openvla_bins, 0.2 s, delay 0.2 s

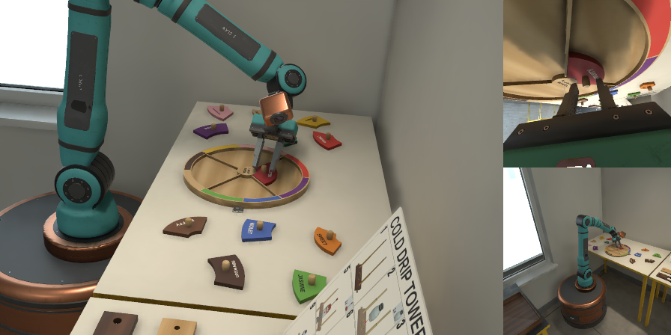R 31 -7 1463, -26 94 -23, 94 20 -27, 34. Base. Camera 687, 6 -89 -45

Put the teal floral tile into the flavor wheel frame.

131 107 130 129 118 123 78 128 128 128
